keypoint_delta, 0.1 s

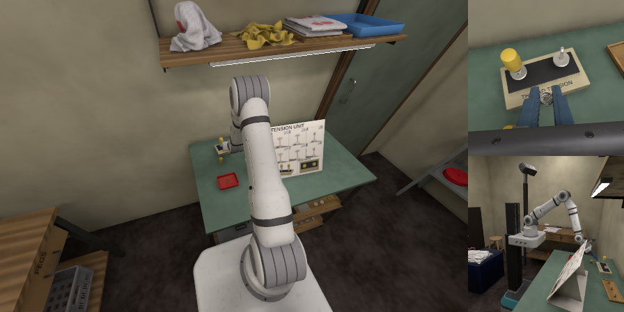R -21 717 735, -14 70 70, 98 0 19, 15. Base. Head -18 48. Camera 809, 0 74 67, 100 0 0

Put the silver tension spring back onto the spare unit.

R504480545520501504490501497 B500500500
